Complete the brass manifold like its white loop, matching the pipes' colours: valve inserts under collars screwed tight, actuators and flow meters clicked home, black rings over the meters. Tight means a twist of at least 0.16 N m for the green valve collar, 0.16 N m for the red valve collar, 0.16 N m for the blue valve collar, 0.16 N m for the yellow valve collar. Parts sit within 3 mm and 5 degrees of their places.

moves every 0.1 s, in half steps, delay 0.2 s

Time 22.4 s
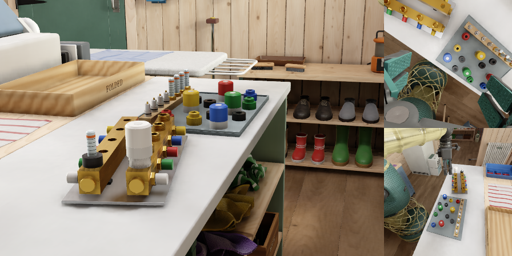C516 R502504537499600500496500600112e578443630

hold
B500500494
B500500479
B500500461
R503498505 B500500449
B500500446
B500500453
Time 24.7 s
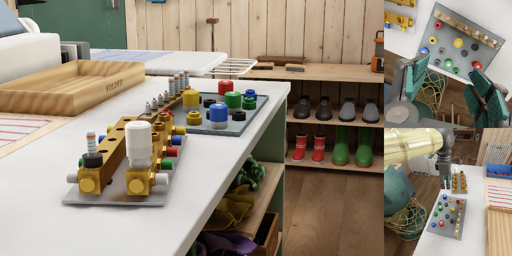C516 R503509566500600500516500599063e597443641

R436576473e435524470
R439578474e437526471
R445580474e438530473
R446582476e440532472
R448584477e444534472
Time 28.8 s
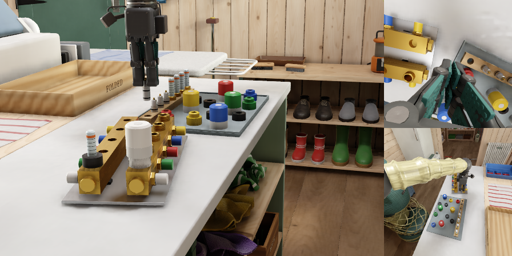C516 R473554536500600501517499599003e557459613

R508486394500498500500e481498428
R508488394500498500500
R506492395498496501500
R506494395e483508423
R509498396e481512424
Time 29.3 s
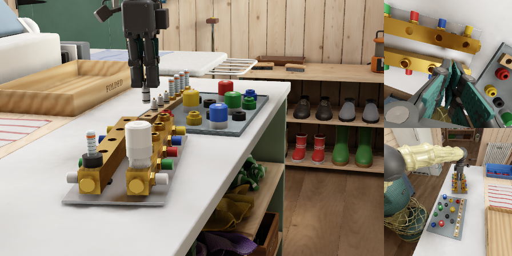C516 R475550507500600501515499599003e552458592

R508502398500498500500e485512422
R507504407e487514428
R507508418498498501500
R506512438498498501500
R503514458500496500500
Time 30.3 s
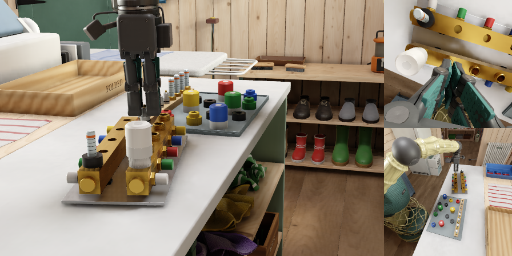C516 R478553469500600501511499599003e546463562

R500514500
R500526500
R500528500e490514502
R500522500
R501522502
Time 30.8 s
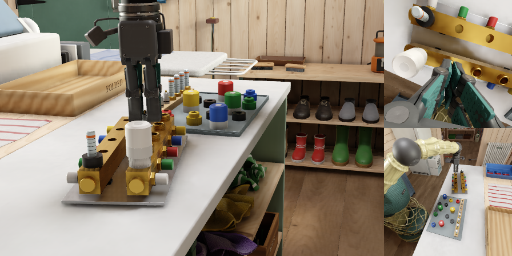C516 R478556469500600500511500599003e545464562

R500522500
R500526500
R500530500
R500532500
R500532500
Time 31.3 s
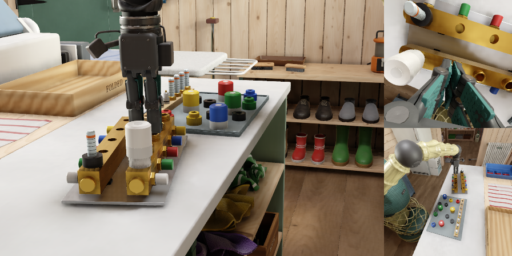C516 R478560469500600500511500599003e544466562

R500528500
R500526500
hold
hold
R500510500
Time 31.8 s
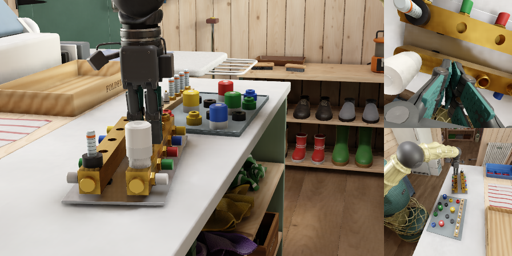C516 R478565469500600500511500599003e543467561

R500506500
R500504500
Re496506501
hold
hold
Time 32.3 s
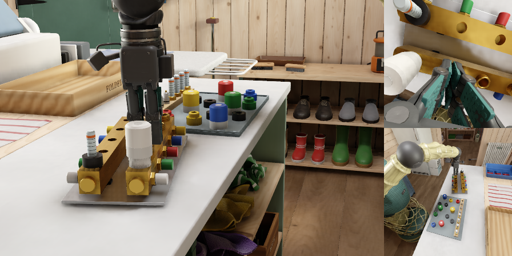C516 R478565469500600500511500599003e543467561

R500504500500500500516
hold
hold
hold
R500496500
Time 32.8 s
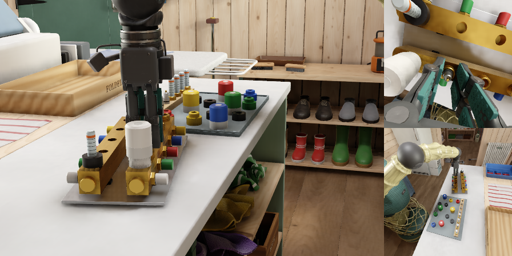C516 R478565469500600500511500599022e543468562

R500484500
R501470502
R500464511
R500468523
R498478550500502500500e508484544
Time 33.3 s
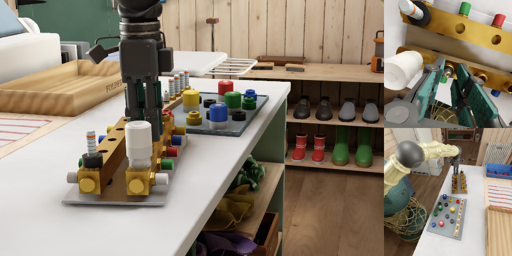C516 R478561469500600500511500599022e544466562

R497484574502506499500e509482563
R498488593500508500500e514480574
R499492601500508500514e518480579
R498496606502510499500e520484578
R496500607501510497500e519486576
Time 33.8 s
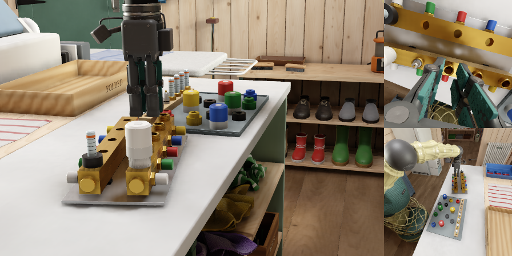C516 R477556487499600500515500599022e547461575

R496502605499510498500e521488576
R497502604500510500500e523490575
R497502604502510499500e524494572
R497504604502510499500e525498570
R496508605502510499500e527498569
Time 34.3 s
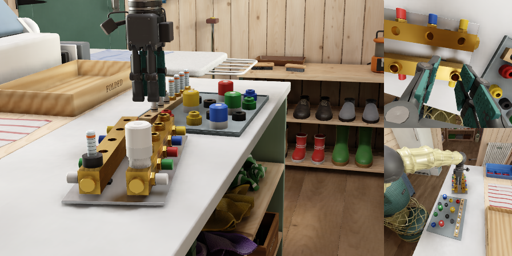C516 R477556516500600500524500597036e553457596

R497508604500510500500e526500567
R497508602500510500500e525502565
R496510600502510499500e524506562
R496514589502510499500e522506551
R497516576502510499500e519506544
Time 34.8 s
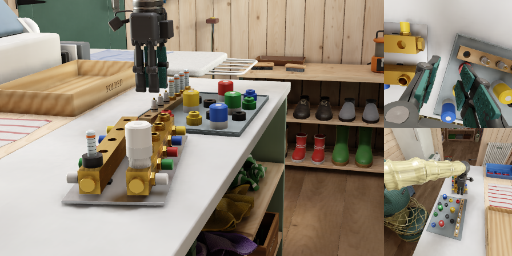C516 R476558544500600499533501594036e560457616

R499516558502510499500e514506531
R499516541500510500500e508504521
R499514524501508502500e504502511
R500508511
R501504502
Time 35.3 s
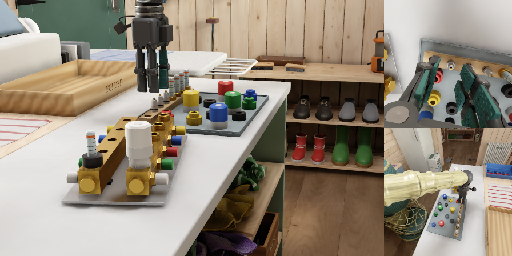C516 R475563561500600499542501591036e564459627

hold
hold
R502512499500500500488
R502522499
R501530497
R499530498
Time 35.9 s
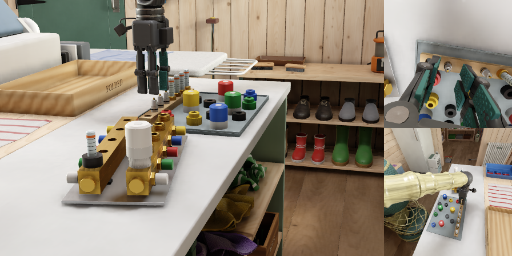C516 R475564562499600500543500590030e564460627

R500524500
R500514500
R500506500
hold
R500500500502500499476
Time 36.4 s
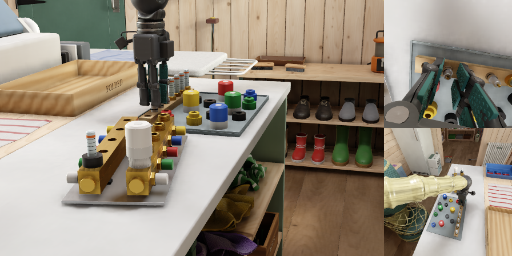C516 R475571562500600500543500590024e562462626

Re497506503
hold
hold
hold
hold
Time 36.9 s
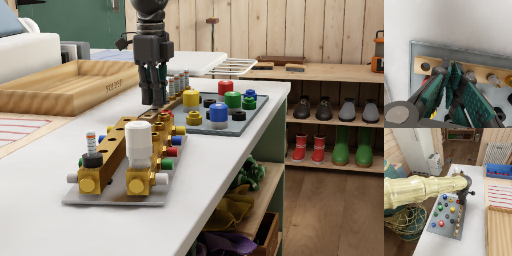C516 R475572562500600501543499590004e561462627

R500482500
R501466497
R502454484
R502452467
R503456437499498498500e496484467
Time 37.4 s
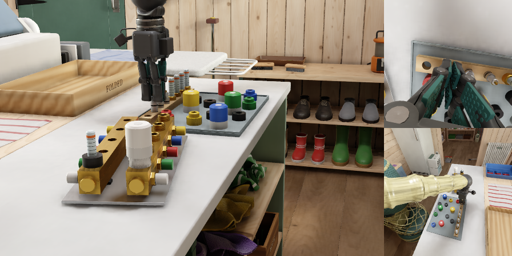C516 R475568562500600501543500590003e563461627

R505462412499494498500e486488454
R505468397500490500500e481488441
R505472391500488500500e479488435
R507480390500486500500e477492434
R507484390498486501500e477496434
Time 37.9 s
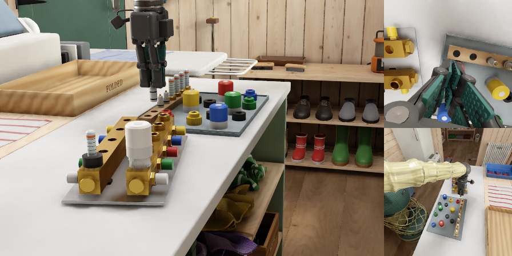C516 R476557544500600500539500592003e561456616

R507488390498488501500e476500432
R507490392500488500500e477504430
R507494390500486500500e476508428
R507498390498486501500e478510427
R507500401498488501500e480510433
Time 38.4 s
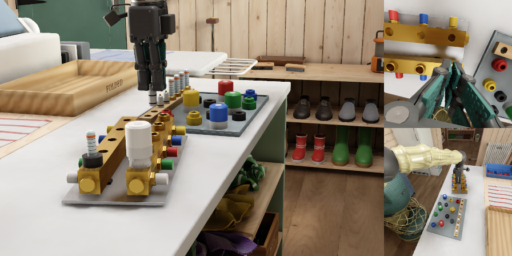C516 R478553514500600501528499596003e554455597

R505504414498488501500e481514441
R504510434498486501500e482516453
R502512450498486501500e485514467
R502510471500490500500e490510480
R502510489
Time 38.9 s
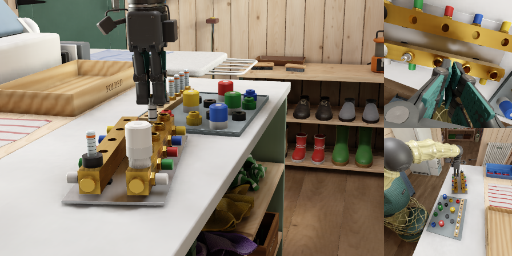C516 R479554489500600501515499599003e549459579

hold
R500502500498500501500
hold
hold
R500508500
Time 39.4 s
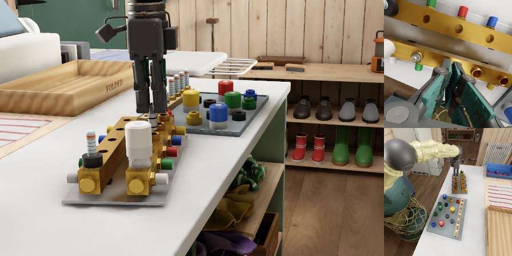C516 R480556485500600500511500599003e547460576

R502516499
R502518499
R500516500
R500518500
R500524500
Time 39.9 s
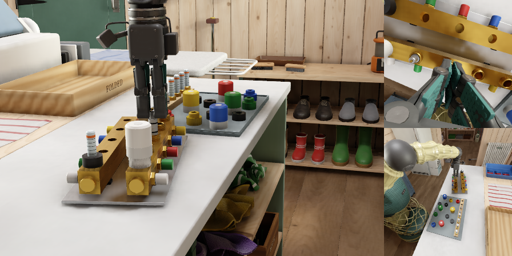C516 R480558485500600500511500599003e547461576

R500526500
R500528500
R500526500e491514499
R500526500e489514500
R500524500e491512499
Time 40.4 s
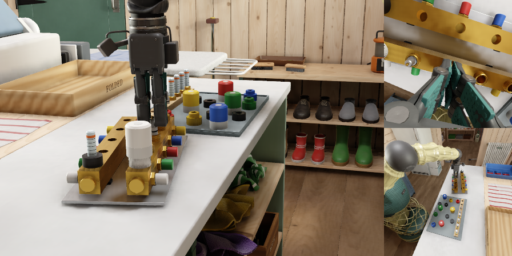C516 R480562485500600500511500599003e546462575

R500522500
hold
hold
R500512500
R500506500
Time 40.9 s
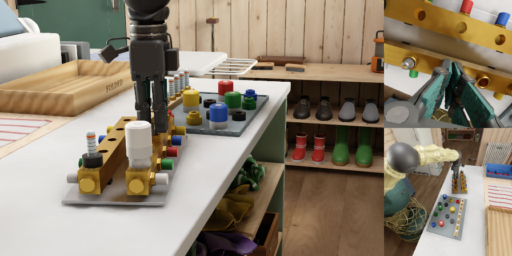C516 R480565485500600500511500599002e545464575

hold
hold
R500506500502498499516
hold
R500506500500500500500
hold
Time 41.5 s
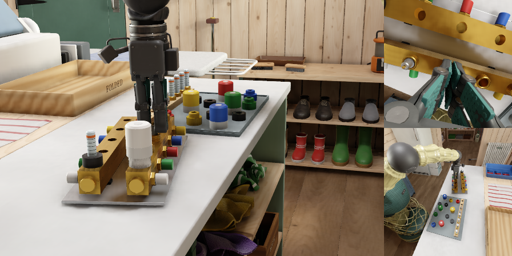C516 R480565485500600500510500599005e545464575

R501488502
R500474500
R500466506
R501464519
R499470541e511488539
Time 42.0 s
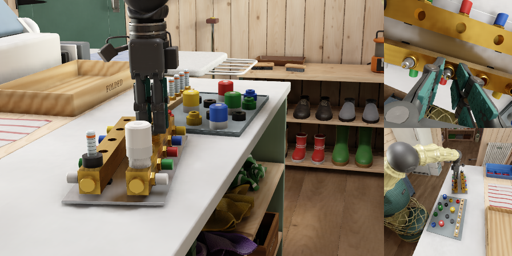C516 R480563485500600500510500599022e546463575

R499480569500502500500e512490560
R497490591500504500500e519488572
R497492604500506500500e524488579
R499494608500506500514e525490580
R500498610501508497500e525492580
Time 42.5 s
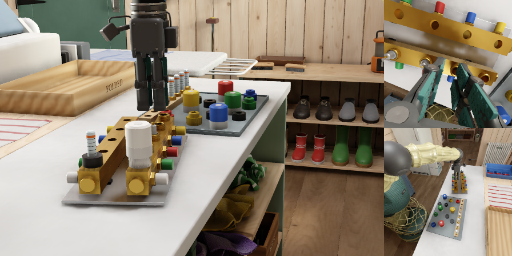C516 R479557499500600500512500599022e550459588

R499502608501508497500e525496576
R497504608502506499500e529498575
R499506608500506500500e531502574
R499506608500508500500e530504572
R499508608502508499500e529506570
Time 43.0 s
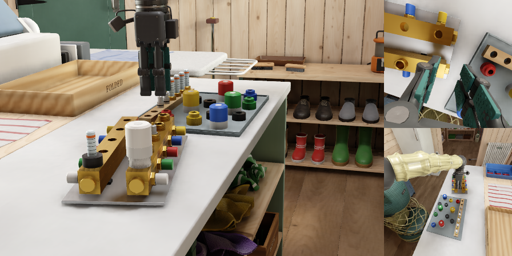C516 R479556529500600500518500598036e557457609

R498510606502506499500e530508566
R498514600502506499500e528510560
R498514589502506499500e525510553
R498516574502506499500e520510541
R499518554501506502500e513508529
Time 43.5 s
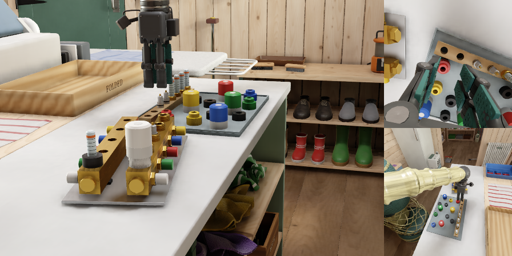C516 R479559558500600500524500597036e565459629

R499516537501506502500e507506519
R500512517502504499500
R500508504
hold
R500500500
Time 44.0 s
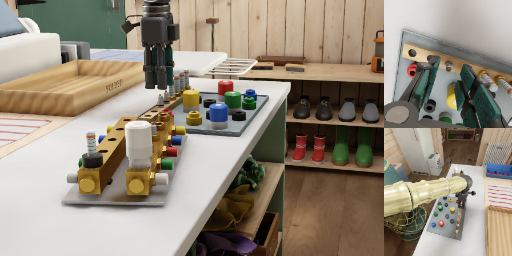C516 R478563571500600500529500596036e569462636

hold
hold
R502510499500500500488
R502522499
R500530500
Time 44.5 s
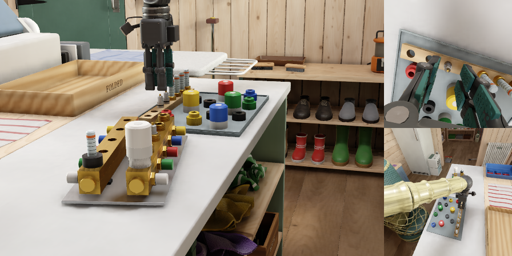C516 R478564572500600500530499596036e568462636

R500530500
R500522500
R499512498e495510504
R499506498
R502504499
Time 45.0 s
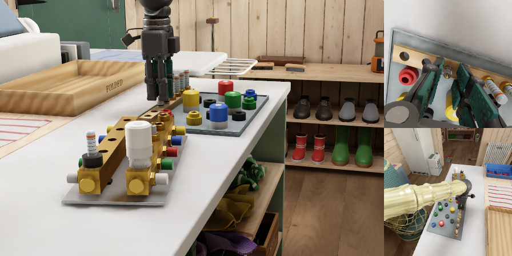C516 R478571572500600500530499596024e566463635

hold
R500500500500502500476
hold
R500500500500500500500
hold
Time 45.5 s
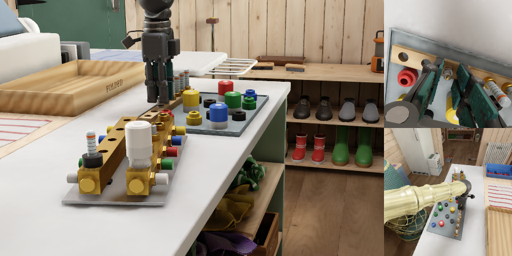C516 R479572572500600500530500595020e566464636

hold
hold
hold
hold
R499482498
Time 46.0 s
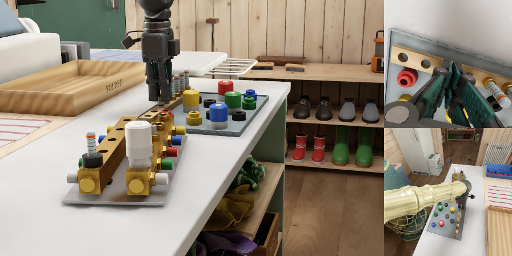C516 R478572572500600500530500595002e566465636

R501466497
R501456487
R501454474e506484489
R501456446500498500500e496482474
R504460421500496500500e487480456
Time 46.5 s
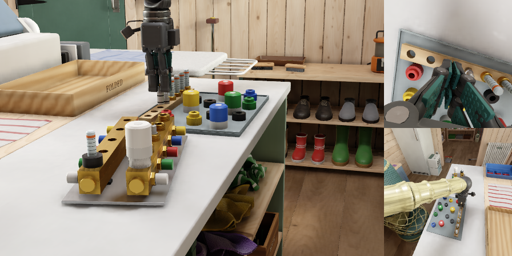C516 R479564570500600500530500595002e568462635

R505466403500494500500e480480443
R504472400500492500500e477484440
R503478398500492500500e475488437
R503484398498492501500e475492435
R504488395498492501500e474494433
